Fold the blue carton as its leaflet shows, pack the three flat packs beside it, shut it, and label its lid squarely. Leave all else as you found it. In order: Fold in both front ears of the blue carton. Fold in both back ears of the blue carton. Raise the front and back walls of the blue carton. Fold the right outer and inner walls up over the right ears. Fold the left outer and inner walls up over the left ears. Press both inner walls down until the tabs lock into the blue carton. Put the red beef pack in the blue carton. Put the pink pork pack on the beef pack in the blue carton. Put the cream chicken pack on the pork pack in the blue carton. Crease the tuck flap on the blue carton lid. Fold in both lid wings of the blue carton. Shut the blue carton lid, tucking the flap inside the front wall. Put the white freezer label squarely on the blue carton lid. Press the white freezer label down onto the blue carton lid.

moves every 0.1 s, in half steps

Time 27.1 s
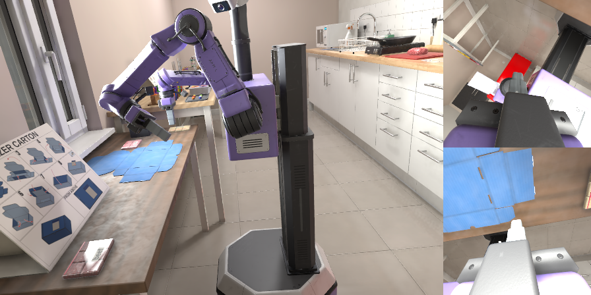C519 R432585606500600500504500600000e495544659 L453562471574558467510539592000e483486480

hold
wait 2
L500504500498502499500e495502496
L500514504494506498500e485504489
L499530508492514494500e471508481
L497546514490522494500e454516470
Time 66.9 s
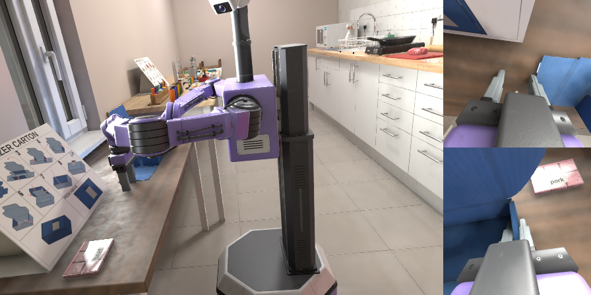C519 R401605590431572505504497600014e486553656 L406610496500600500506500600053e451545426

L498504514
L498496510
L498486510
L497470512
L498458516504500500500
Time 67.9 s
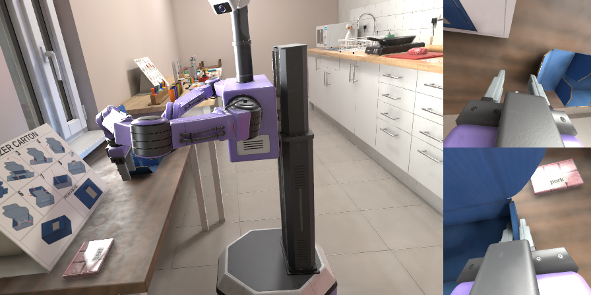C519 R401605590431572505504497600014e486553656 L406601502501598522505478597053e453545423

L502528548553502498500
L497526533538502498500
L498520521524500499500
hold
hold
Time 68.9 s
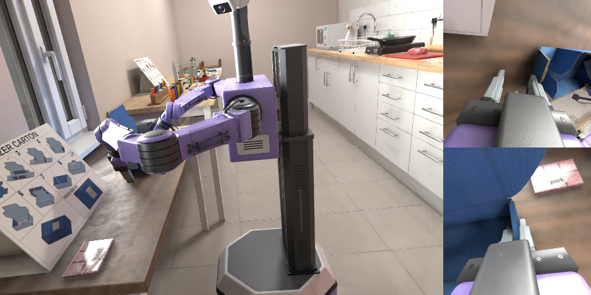C519 R401605590431572505504497600014e486553656 L406604509502587549505451587053e457553417

L501472550543502496500e510536491
L501468561543500496500e507530494
L503466566540500497500e498526504
L503470571531500498500e491520511
L504476575525500497500
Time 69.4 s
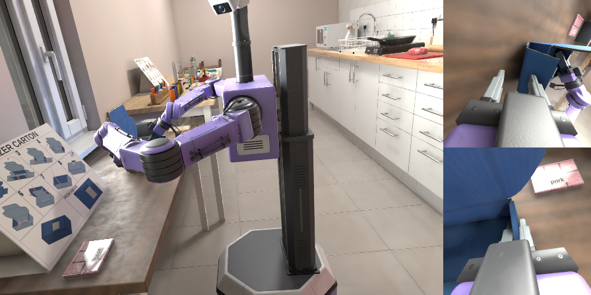C519 R401605590431572504504497600014e486553656 L407597520503572570504430572054e458558416

L504482575518502499500
L503488572512502498500
L502490568503502499500
L503494566494502500500
L503500562480502501500
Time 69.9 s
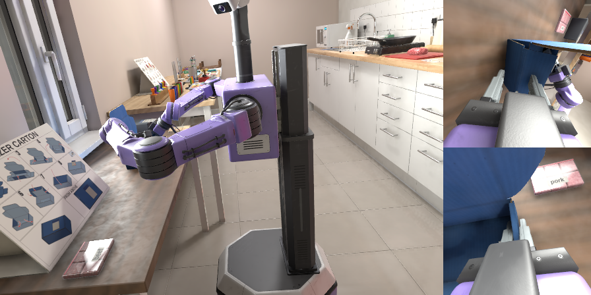C519 R401605590431572504504497600014e486553656 L408594533504568573504427568054e453559423

L502508559465500501500e450458570
L501514550447500502500e445440592
Re496514500 L500516543431500504500e445422613
L500520532422500505500
L497522523421498508500
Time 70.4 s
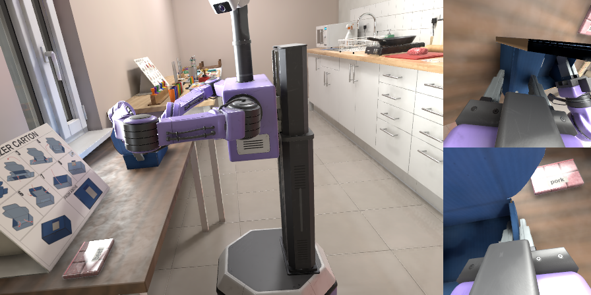C519 R401605590431572505504497600014e486553656 L409596542503590543505457590054e443547440

L488526513425494523500
L478530506432492545500e492424609
L465532501446490573500e502432583
L456530497463490595500e509442556
L453524487481492603500e512452533
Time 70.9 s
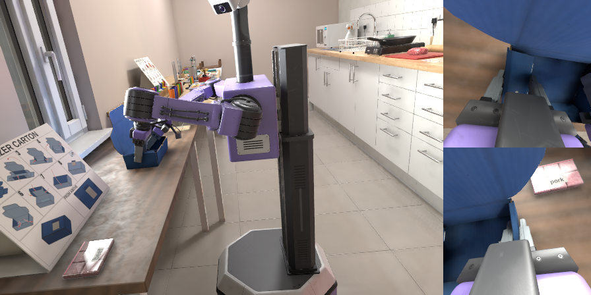C519 R401605590431572505504497600014e486554656 L404601542464593505506497600054e441532460

L456516482494496599500e511464522
L468510474493500575500e508474516
L479510472486504549500
L488506478486502524500
hold
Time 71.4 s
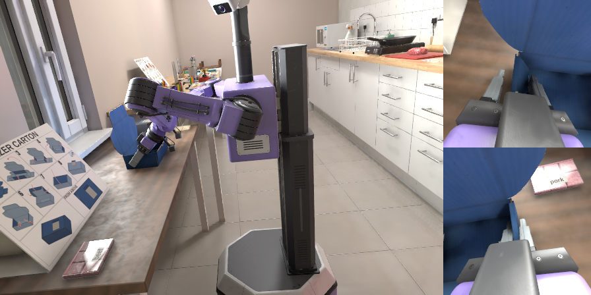C519 R401605590431572505504497600014e486554656 L400603538430571500506507600054e443527463

hold
hold
hold
L496502498498500499460
L496502498498500499460
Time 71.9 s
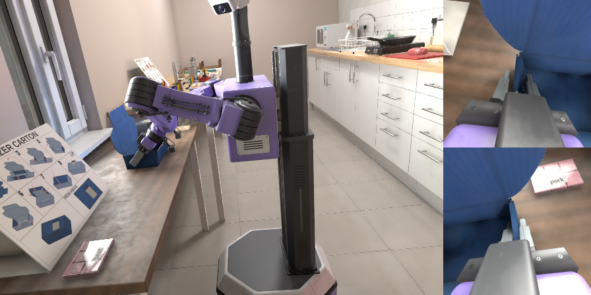C519 R401605590431572505504497600015e486554656 L400603538429570499506508600022e443527464

L496502498498500499474
hold
hold
hold
L497502503497500501500
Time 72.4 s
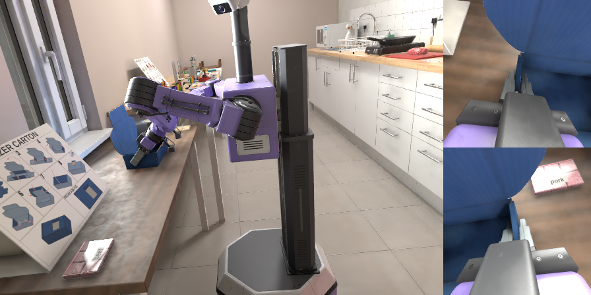C519 R401605590431572505504497600014e486554656 L399603537429571499505507600014e443527463

L498502504502500501500
L498500506504500500500
L498498506506502500500
L498498506504502500500
hold
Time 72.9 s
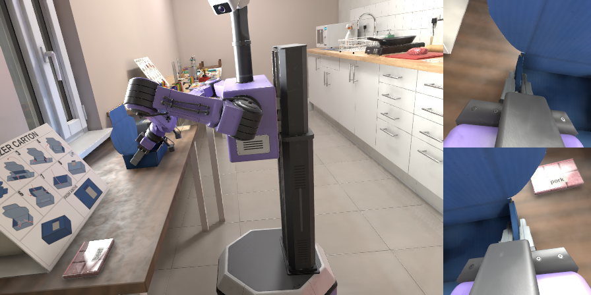C519 R401605590431572505504497600014e486554656 L399603538429571501505503600013e443527462

hold
hold
L498504504500502500508
L498508504497502501500
L498514504
L498520504
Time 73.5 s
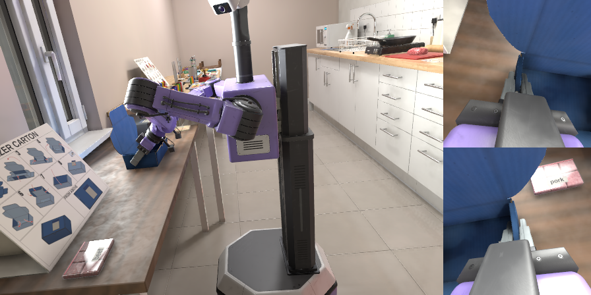C519 R401605590431572505504497600014e486554656 L399603538429570502505503600014e443527462

L500524504498502499508
L500528504
L500530504499502497508
L498530504
hold
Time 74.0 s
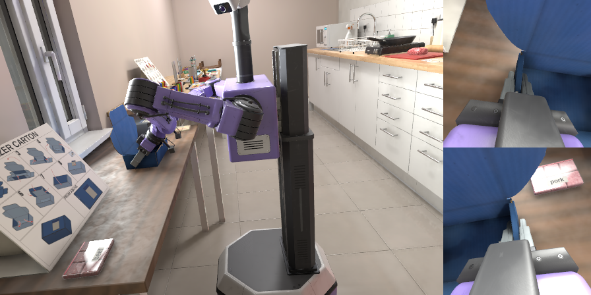C519 R401605590431572505504497600014e486554656 L399604538430571502505503600015e443528462

hold
hold
hold
hold
R501518503503502503520 L497520503497500503520
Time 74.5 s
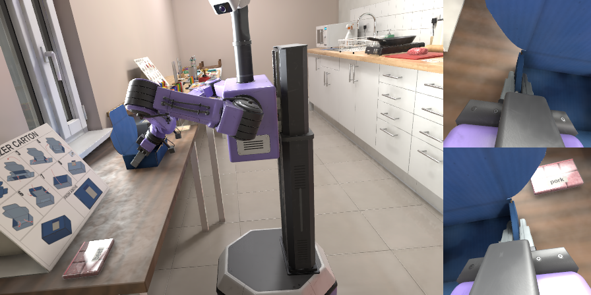C519 R401605590431572505504497600014e486554656 L399605538430572502505502600014e442528462

R507520505505502504500 L497518501494502504500
R508522508509504504500 L496520500490500504500e495510517
R507524509514502503500 L497520497484500507500
R504524510518502503500 L495522496482500508500
R501524509520500504500 L496524494480500507500
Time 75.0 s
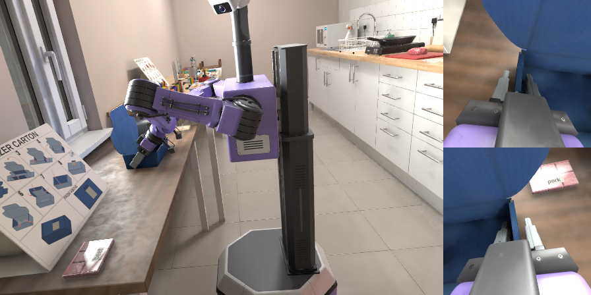C519 R401605591432572510506491599034e484554655 L399605537431572498506508599034e442528464

R501524507
L496522498489498506500
L496522498
hold
L496522500
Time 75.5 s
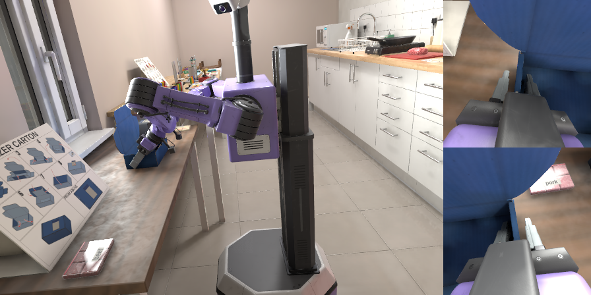C519 R401605592432572515505485599034e482554654 L400605537431572494507514599034e442527466

hold
hold
R505478504499500502540 L499478497501498503540
R510438508496500494540 L504434495504496495540e516466472
R522404515487502475540 L519402484511496474540e524458436
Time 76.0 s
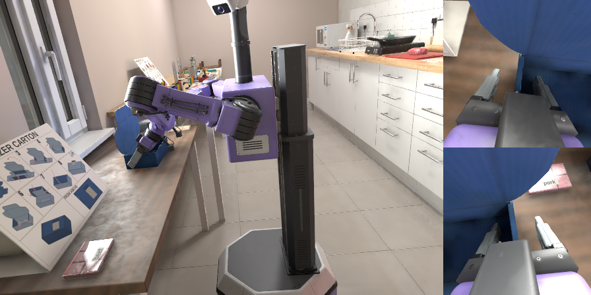C519 R402602593434574514505486599074e483553655 L400601537433574494506513599075e443526465

R538388524477500456520 L536386470517498453520e526466405
R546406541480482444500 L544408436517508444500e530486374
R540434566488460445500 L535438404511520448500e536508355
R526464589501438455500 L522466379503534462500e544528347
R516484602509424467500 L514486361495542474500e554540349
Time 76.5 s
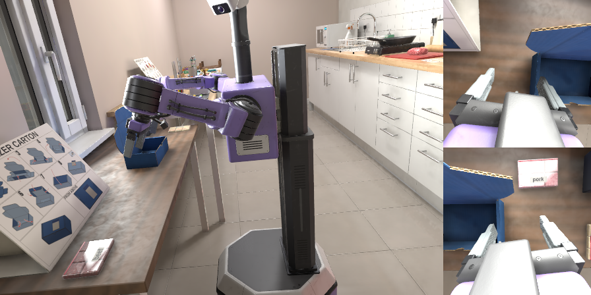C519 R409587604461592499483494598094e493547658 L406586521459591505519503598094e449523441

R508494607514416476500 L509498352491546481500e561552357
R498500605517414479500 L507504347488548487500e569558368
R468502588518416482500 L504506348488548487500
R433502568518418482500 L505506346487548488500
R398504542518420483500 L503506346487548488500
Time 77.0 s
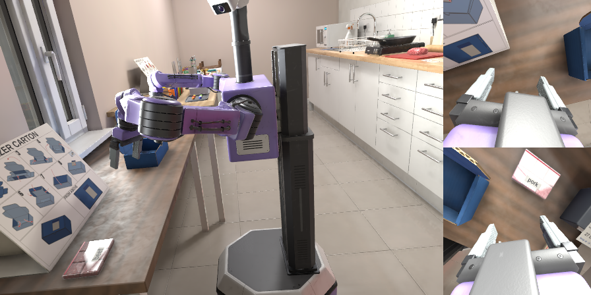C519 R404586622478597491432491573094e494548659 L407586492470595509549507587094e463533416

R375504524518422483500e364488435 L504508344487548488500
R364504511517424485500e349492414 L503506346487548488500
R363504502517424485500e351492393 L504506344487548488500
R384508487518420483500e364496383 L506504344487548488500
R410516472517420485500e387502386 L506506344488548487500
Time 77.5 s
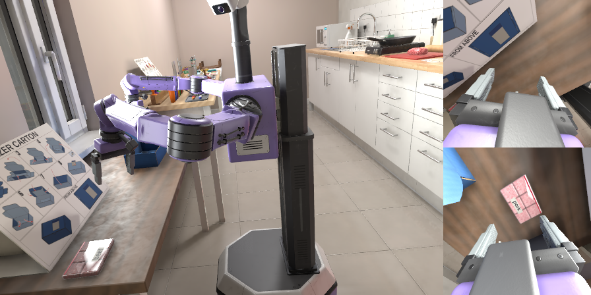C519 R379587624494600494404496527094e467546643 L407587463480597510575509566094e479542402

R440542467516432487500 L506504344488548487500
R464568472512450492500 L506506344488548487500
R480568481509470495500 L504504344487550488500
R489552489505484498500 L504504344489550489500
R496526494503492499500 L505504342489550489500
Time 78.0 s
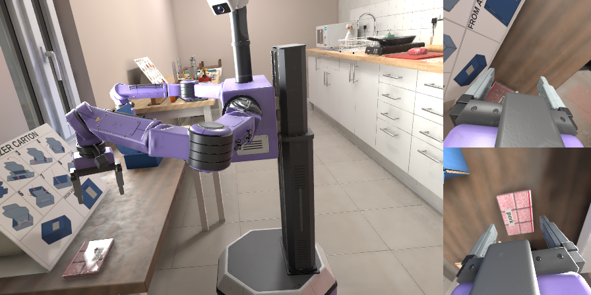C519 R373597619500600500400500499094e456549630 L408588433490599507592506538094e489547398

R499512497 L505504340489548489500
L505504342487548488500
L504510348487546490500
L504536376489538491500
L504564411492528494500
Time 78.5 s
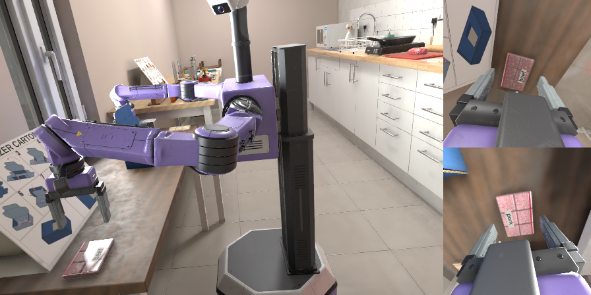C519 R373598619500600500400500498094e456549630 L409590405499600502600501508094e492548397

L503566445
L501550470496508498500
L502526486
hold
L501504498
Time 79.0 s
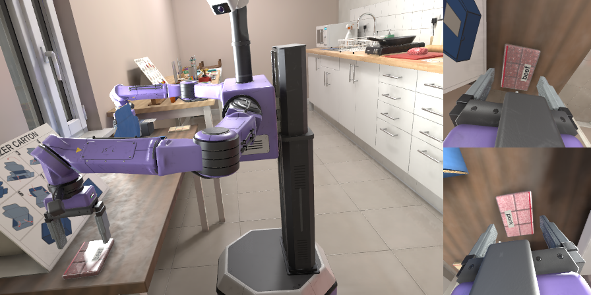C519 R373598619500600500400500498094e456549630 L409598399500600500600500503094e493550396

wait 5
R502500501 L502498501
R502498501
L503498499
R502498501
hold
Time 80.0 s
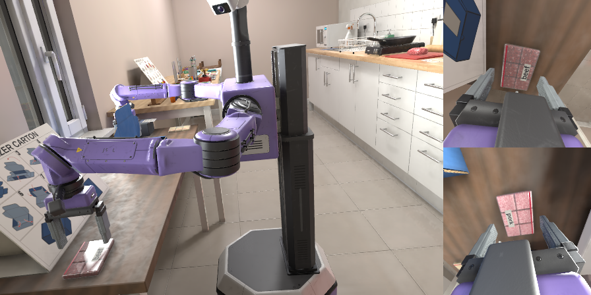C519 R373598619500600500400500498094e456549630 L409598399500600500600500503094e493550396

hold
hold
R499522502499502502500 L504520500500502500500
R497542501499504502500 L507540499
R497562501 L507560499
R497566501e500532500 L503564499e507508499
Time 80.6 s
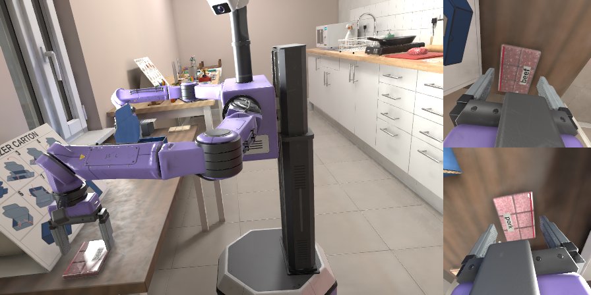C519 R373604619500600500400500500094e456551631 L410604399500600500600500502094e494551396

R499550502 L501550498e503508497
Le500504500
hold
hold
hold
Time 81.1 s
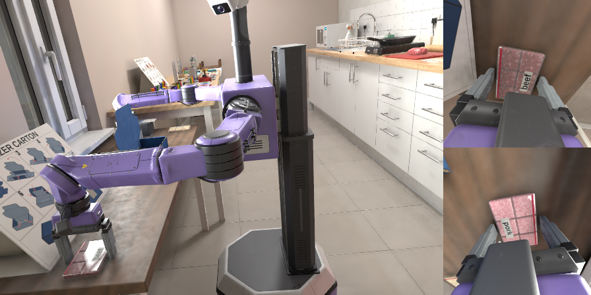C519 R373609619500600500400500500094e456554631 L410609399500600500600500502094e494552396

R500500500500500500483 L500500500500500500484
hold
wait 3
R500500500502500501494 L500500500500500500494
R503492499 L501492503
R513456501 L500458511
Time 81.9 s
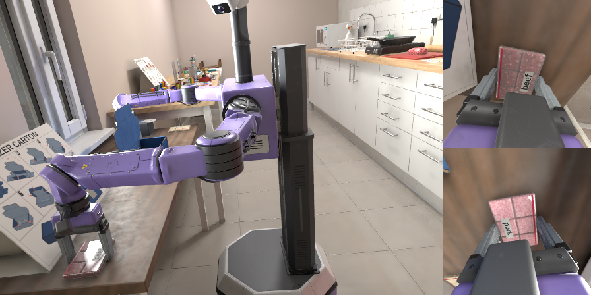C519 R373609619499600500400499500081e456554631 L410609399500600500600500502082e494552396

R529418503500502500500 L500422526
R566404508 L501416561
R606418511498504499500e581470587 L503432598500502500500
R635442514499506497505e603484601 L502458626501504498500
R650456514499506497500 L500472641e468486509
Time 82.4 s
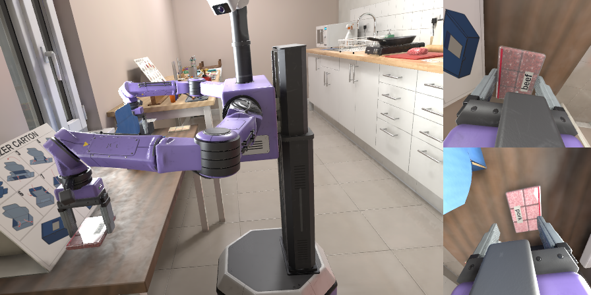C519 R386594620498600500400498502077e467548643 L410597411500600500600500501082e492550396

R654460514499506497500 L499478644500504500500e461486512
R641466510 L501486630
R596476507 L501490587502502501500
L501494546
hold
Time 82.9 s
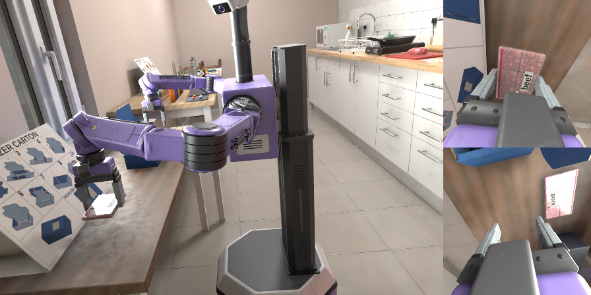C519 R409588623498600500400498504077e486548656 L410593433500600500600500500082e486547399

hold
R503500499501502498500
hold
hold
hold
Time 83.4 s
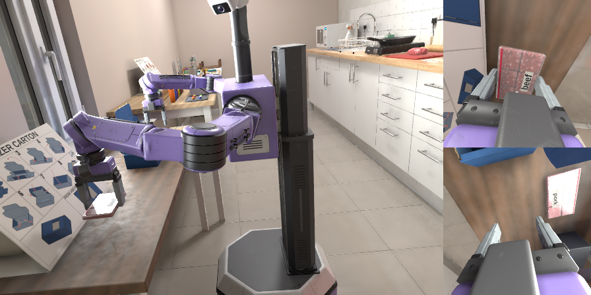C519 R410588622499600500400499505077e486548656 L410594434500600501600500500082e486547399

R493500501500500500517 L501498507
R457500504500498500500 L501496546
R415500506500496500500 L501492591500502500500
R380500509 L501490630
R362502508500494500500e395496424 L500490647
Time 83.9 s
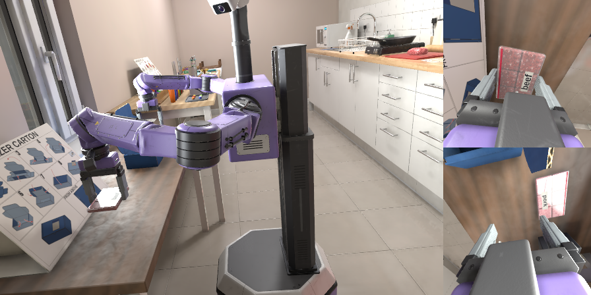C519 R400588623500600500400500504094e478547651 L410593444500600500600500499082e482545401

R363502497e388498409 L500488652500502500500
R372506484500494500500e395504398 L504488653
R405532474e420516417 L505488651500504500500
R442562472501496503500 L502488652e417468570
R472566478501498503500 L502488652
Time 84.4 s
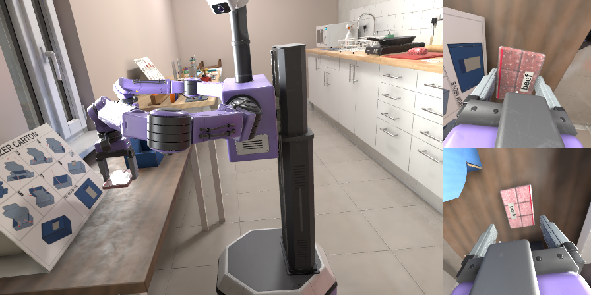C519 R378592621501600500400501500094e459548635 L410591473500600500600500498082e466538411

R490550487 L503488655
R496526494 L503486655502502501500e424470596
L504488653502504501500e429472603
L502488652e435474610
L502490652e440478618
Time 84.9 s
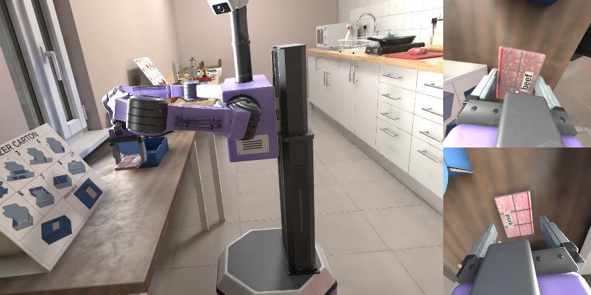C519 R376598619500600500400500500094e459551634 L411589503500600500600500496082e451532430

L501488654502502501500e447484623
L501490654e455486631
L501496654e464492634
L502500652e473496640
L504506653e480506643
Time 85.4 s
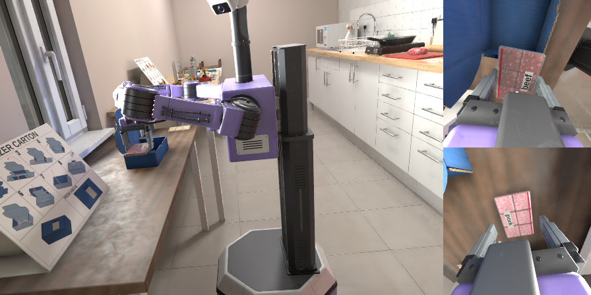C519 R376599619500600500400500500094e459551634 L411587533500600500600500495082e443530455

L502508652e490512645
L498516646e499518644
L493520631e505528634
L494518599
L493514564
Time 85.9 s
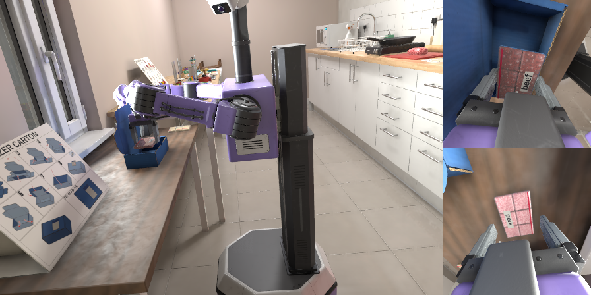C519 R376599619500600500400500500094e459551634 L411591560501600500600499495082e442533482

L496506531501502503500
hold
hold
L499498502500500500500
hold
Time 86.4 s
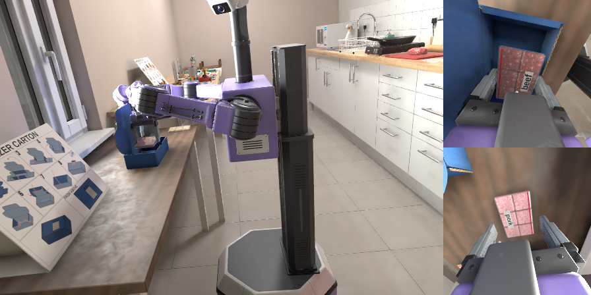C519 R376599619500600500400500500094e459551634 L410591564500600500600500494082e443534486

L500498500
hold
hold
R500518500 L493516497500498500500
R502538501 L488532497500496500500
R502558501 L487552499
